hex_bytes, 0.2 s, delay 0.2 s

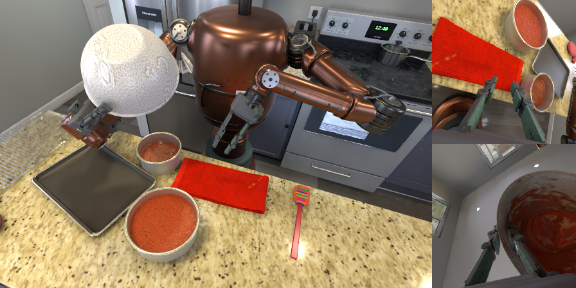R -253 349 491, 68 -61 -41, 31 -28 91, 18. L 49 576 592, -47 83 -31, -88 -41 24, 37. Camera 712, 3 70 72, 100 -4 0

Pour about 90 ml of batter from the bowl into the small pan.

7457DE7F383D74B6B9FF1800800800800800800BB2
